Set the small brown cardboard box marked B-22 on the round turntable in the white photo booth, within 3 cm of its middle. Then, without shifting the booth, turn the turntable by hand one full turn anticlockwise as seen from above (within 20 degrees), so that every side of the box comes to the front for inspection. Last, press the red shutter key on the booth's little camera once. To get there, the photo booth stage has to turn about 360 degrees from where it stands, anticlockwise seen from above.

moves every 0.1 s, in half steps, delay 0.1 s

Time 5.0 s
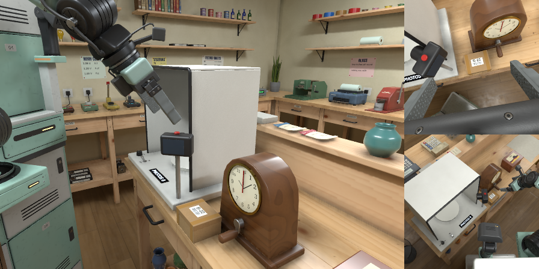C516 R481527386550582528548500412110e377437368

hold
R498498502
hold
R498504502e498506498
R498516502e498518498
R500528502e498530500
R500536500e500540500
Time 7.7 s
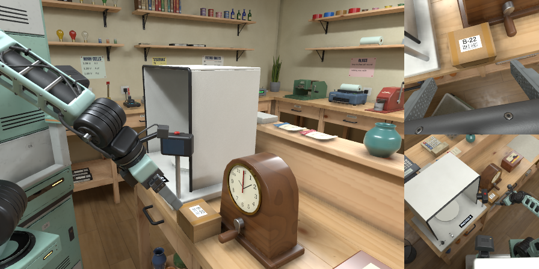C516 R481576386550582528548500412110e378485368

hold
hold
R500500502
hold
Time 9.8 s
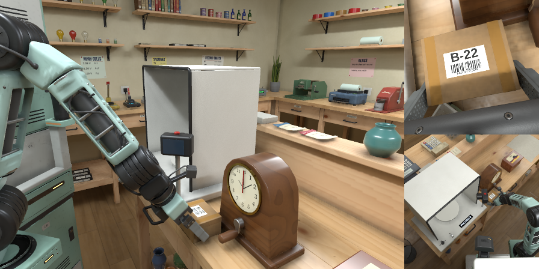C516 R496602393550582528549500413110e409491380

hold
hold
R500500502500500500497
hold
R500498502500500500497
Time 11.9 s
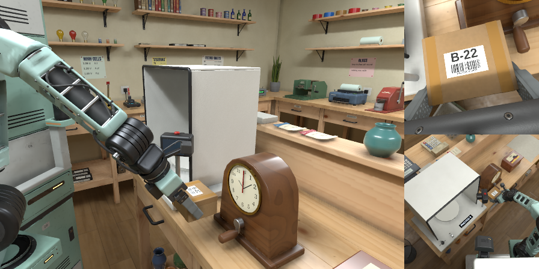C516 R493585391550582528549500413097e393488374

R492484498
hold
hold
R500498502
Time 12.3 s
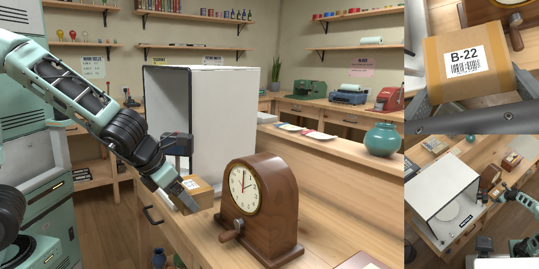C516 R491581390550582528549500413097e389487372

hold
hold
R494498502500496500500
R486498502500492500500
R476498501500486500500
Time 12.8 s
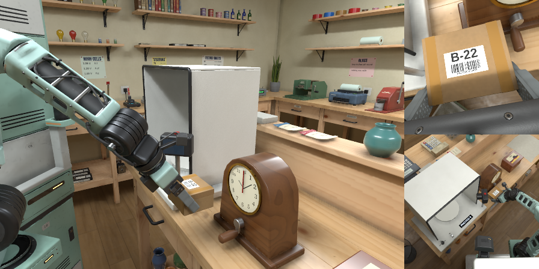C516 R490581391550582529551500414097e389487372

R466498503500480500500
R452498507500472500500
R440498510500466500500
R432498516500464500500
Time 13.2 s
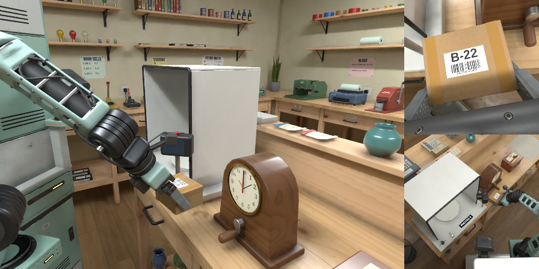C516 R484581391545582535562500422097e385487370

R427500526500462500500
R423500540500464500500
R423498556500466500500e459506469
R426498576500474500500
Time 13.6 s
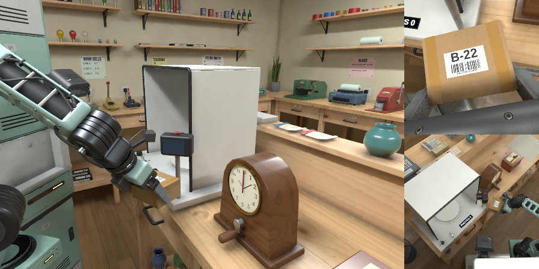C516 R469581397534582546580500441097e377488365

R436498588500482500500
R449498599
R465498605502500500500
R479498610502508502500
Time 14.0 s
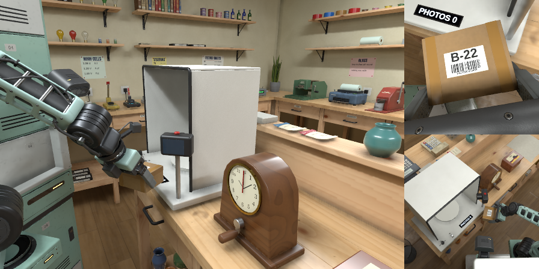C516 R455581417528582550588499452097e371489361

R493498610500512502500
R507498610500514500500
R517498608502516498500
R525498603502518500500
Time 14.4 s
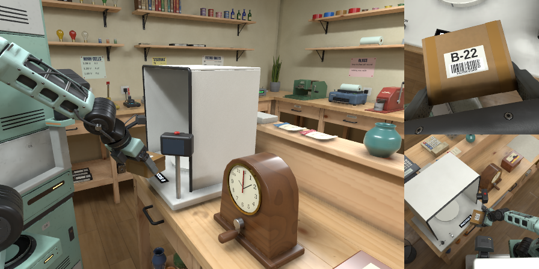C516 R455581440532582547584499445097e376488368

R532498595502520500500
R540498587502522500500
R542496585502522500500
R548498583502522500500
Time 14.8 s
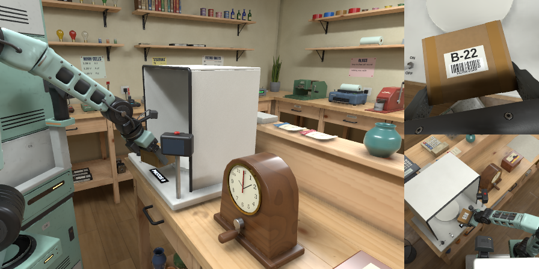C516 R462581459538582543575500434097e389488380

R558502581500522498500e562518570
R570504580500524498500
R576506576500524498500
R578508562502524500500
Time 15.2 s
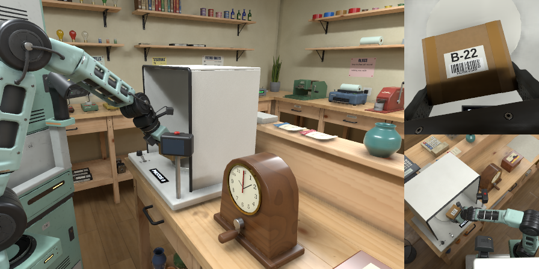C516 R475582476544582536563500422097e403491393

R573508550502520500500
R561510538502516500500
R545520525500510498500
R530526515500506498500
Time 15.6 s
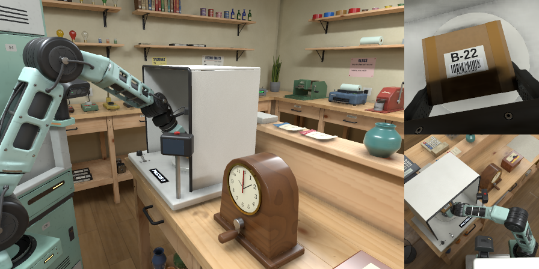C516 R489585486548582530552500415097e413498407

R514524506
R504520502
R498516500
R498512500
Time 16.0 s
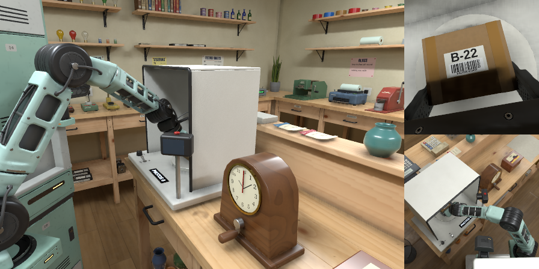C516 R492590487549582529551500414097e416501411

hold
hold
R500506498500502502513
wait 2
R500506498500500500500
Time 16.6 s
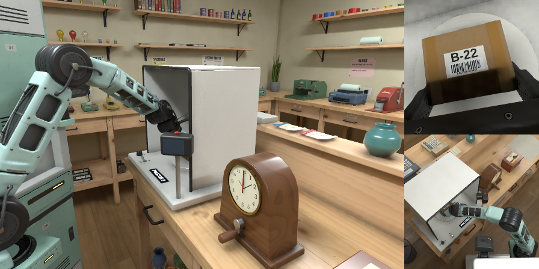C516 R492590487550582529550500414098e416502412

R500502500
hold
R494494500
R488486494
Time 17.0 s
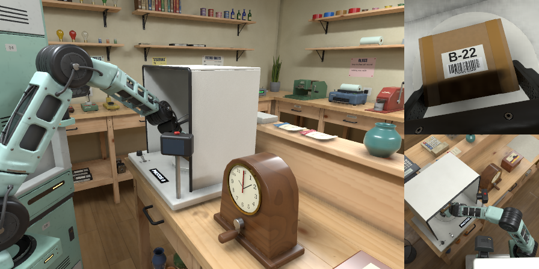C516 R493591487550582529550500414110e416502412

R476474487
R464464481
R457458477
R453456473
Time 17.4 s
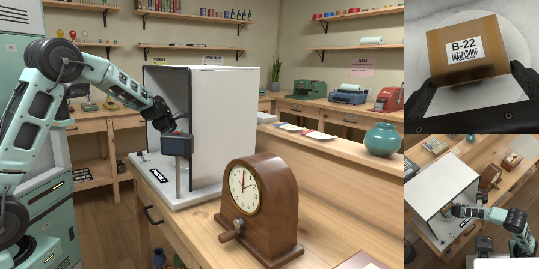C516 R487585484550582529550500414110e412499409

R453456477500500500460
R454460493500500500460
R458470515498500502460
R463484539
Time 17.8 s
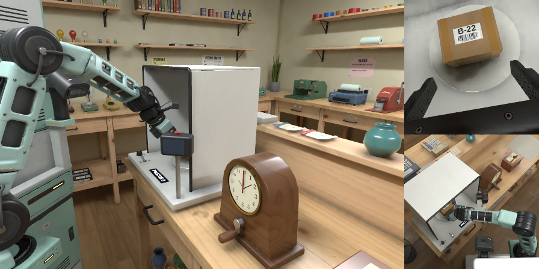C516 R477577481550582529551500414110e404494401

R473498557500500500500
R478506565500500498460
R488510568500500500460
R500516564500500500460
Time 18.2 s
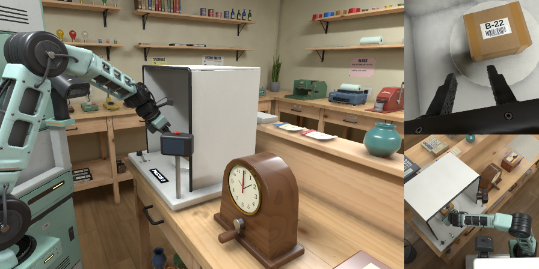C516 R472577493550582529550499414032e404495406

R517524556502500500470
R531530545
R543536533
R547536525
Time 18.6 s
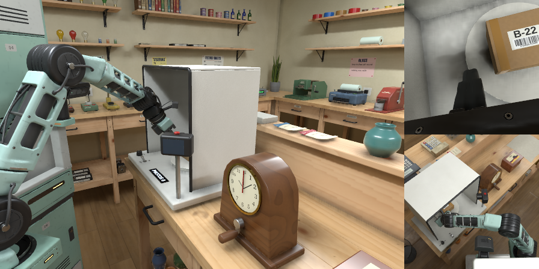C516 R477582504549582529550500414000e409501417

R543536521
R530532513
R516528506
R508520502
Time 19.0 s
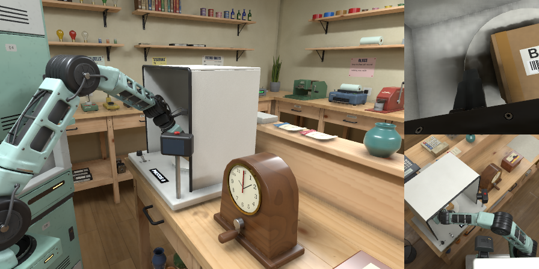C516 R485590508549582529550500414000e415508423

R502514498
R494508494
R484504488
R475504475498500500500
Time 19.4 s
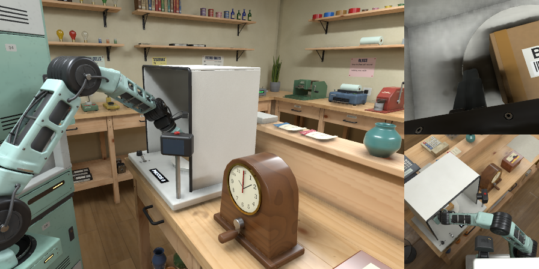C516 R485592507550582530550501414000e416508424

R467504463
R465504451
R469504441500502500500
R478504435498504500500
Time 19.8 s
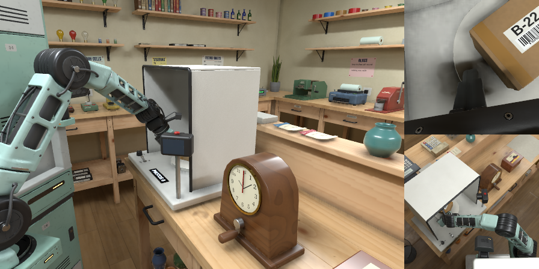C516 R478592500550582529551500414000e411504420

R488504432
R498504432
R510504432500504502500
R522504435
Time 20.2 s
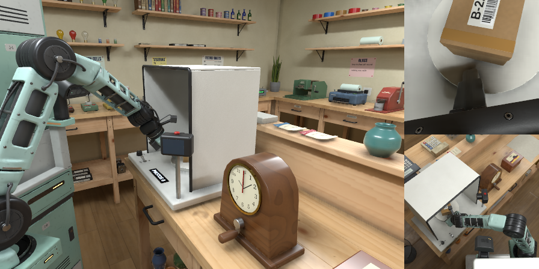C516 R476592486550582529549500413000e406498412

R532504437498504500500
R539504443498504500500
R545504453
R553504461500504500500
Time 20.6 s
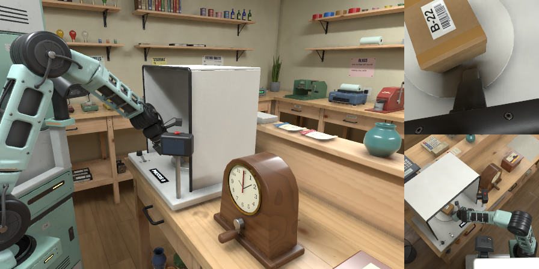C516 R483592474551582527547500412000e407496406

R559504469
R563504480498502500500
R564504490498502500500
R564504502
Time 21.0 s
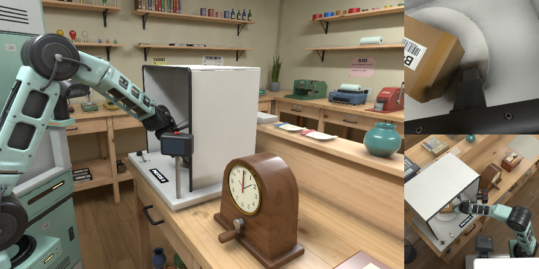C516 R496592469552582526545500411000e413497404

R562504510
R554504517500502502500
R542504517
R528504515
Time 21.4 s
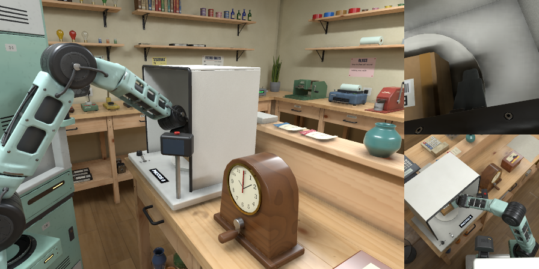C516 R508592472551582526544501410000e422501405

R516504508
hold
hold
hold
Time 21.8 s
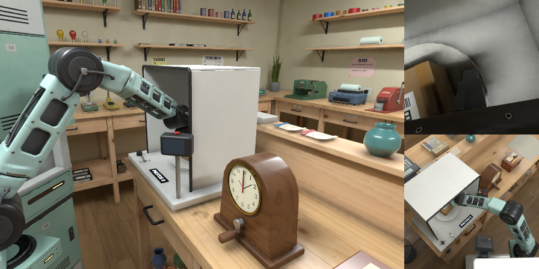C516 R510592473551582526545501410000e425504407

R498492496498500500500
R492478492
R474462481
R453456471
R439454470
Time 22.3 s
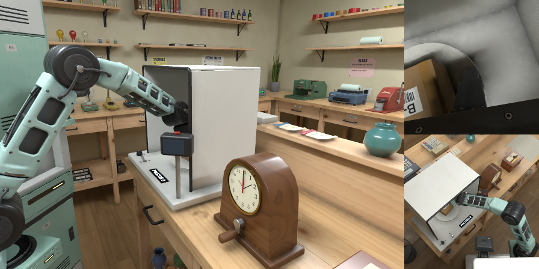C516 R509589472551582526544500410000e423501404

R430458480500498500500
R430468510
R433480544500498500500
R436492576500496500500
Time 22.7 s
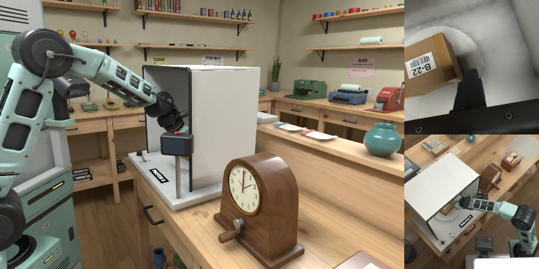C516 R495580468551582526545500411000e411495398

R440496593500494500500
R439500601
R443500599500496500500
R458510589500496500500
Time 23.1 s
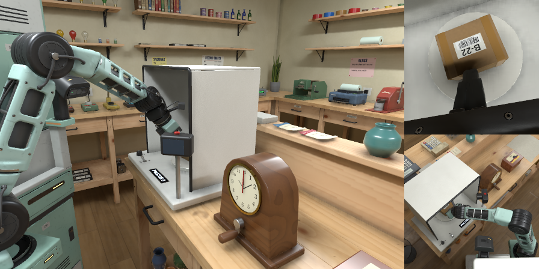C516 R482579486550582528548500412000e409496406

R478520577500496500500
R506534560
R529544545500498500500
R533544527
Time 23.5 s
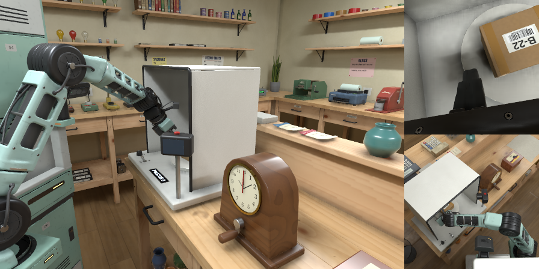C516 R478583503550582528550500413000e411502417

R524538513
R514528502
R506520498
R496508494
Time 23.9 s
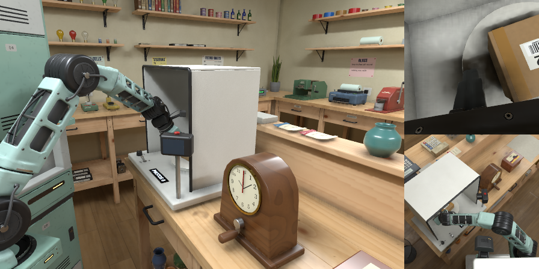C516 R483591506549582529550500414000e416507422

R488504488
R479504477
R471504463
R469504449
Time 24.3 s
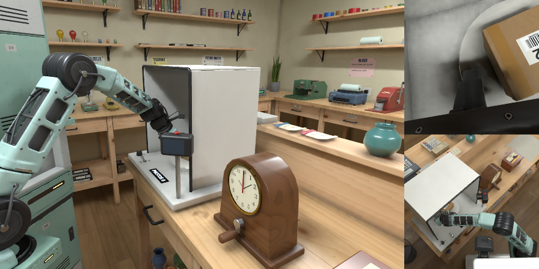C516 R481592504550582529550500414000e414506421

R474504439500502500500
R484504434500504500500
R494504430
R506504430498504502500
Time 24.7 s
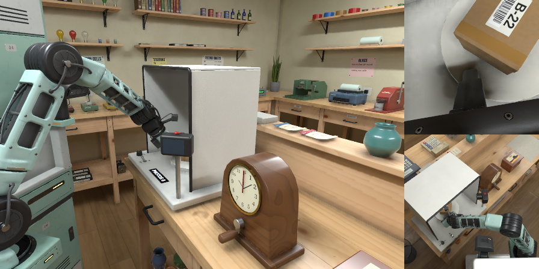C516 R476592493550581529550500413000e408500414

R516504432498504502500
R528504439
R536504441498504500500
R545504449
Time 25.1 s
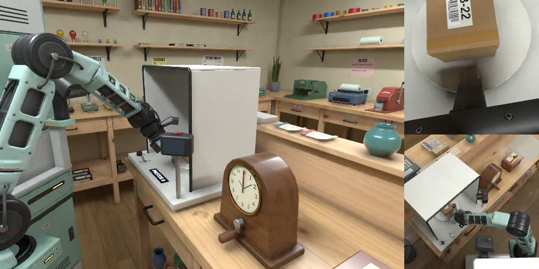C516 R479592479550582528548500412000e407496407

R553504457500504500500
R559504467
R563504480500502502500
R566504490498504502500
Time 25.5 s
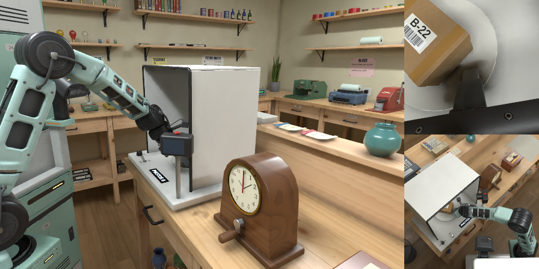C516 R490592470551581527546500411000e411496403

R564504500
R558504507
R550504513500500500500
R536504513
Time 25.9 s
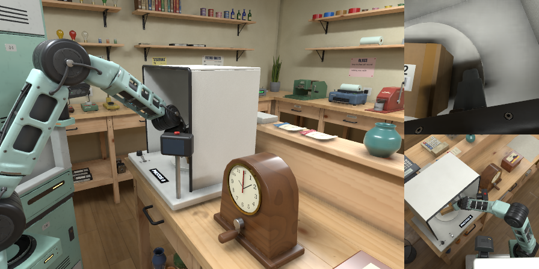C516 R503592470551582526545500410000e420500404

R520504509
R510504502
hold
hold
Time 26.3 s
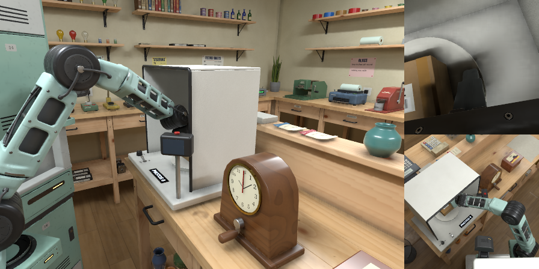C516 R508592472551582526545500411000e424502405

hold
R498494496
R494482496
R480466491
R464454483
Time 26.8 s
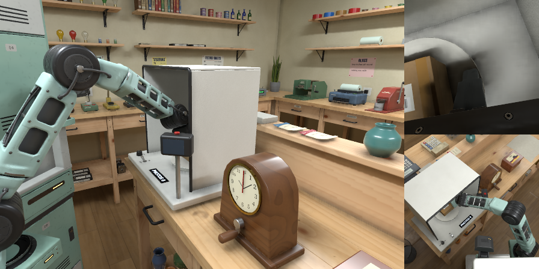C516 R508591471551582526545500410000e424502405

R443444473
R427438466
R423430464500500498500
R427426464500502498500
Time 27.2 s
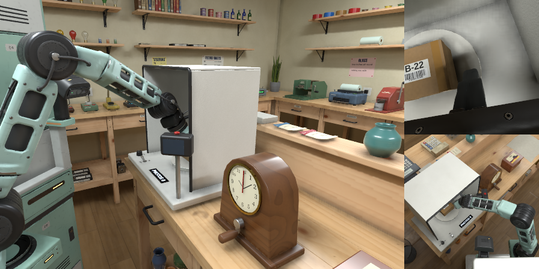C516 R497580466551582526545500410000e413495397

R431416464
R439410464500500498500
R447404465502500498500
R453404465
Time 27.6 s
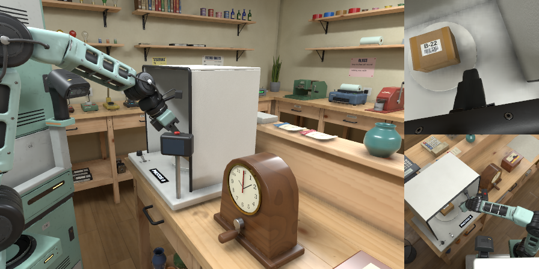C516 R484565460553581526544500410000e396489385

R459404463500502498500
R465408459
R479420449
R498440438500500498500
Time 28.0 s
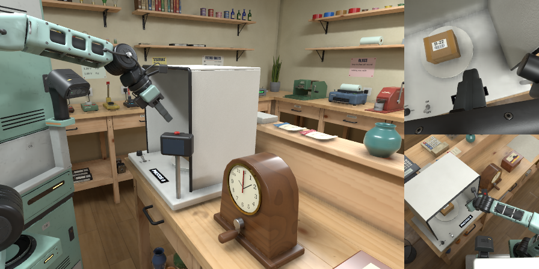C516 R474543451554580526543500410000e383487375

R518460424
R534478415502502498500
R544494415
R544504423
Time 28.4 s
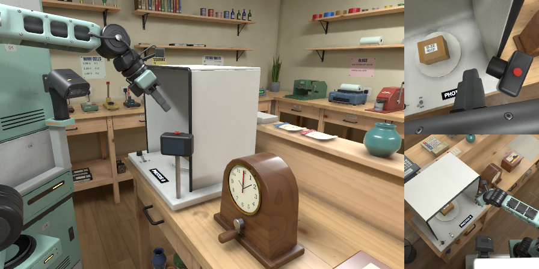C516 R476534438555579526543500410000e376487369

R538516439
R527528457
R515538474
R506538490
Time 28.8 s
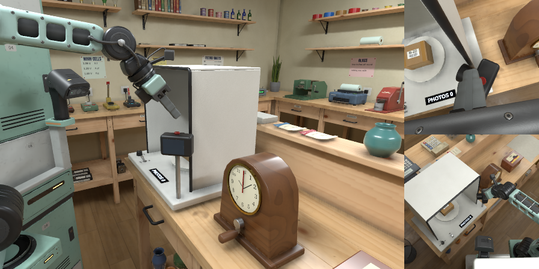C516 R484536423556579527543501410000e376488368

R500532498
R498524500
R498518500
R500514502
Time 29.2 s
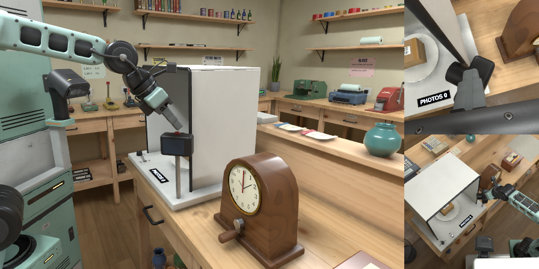C516 R485544420556579527543500410000e376487368

R500508502
hold
hold
R498496502
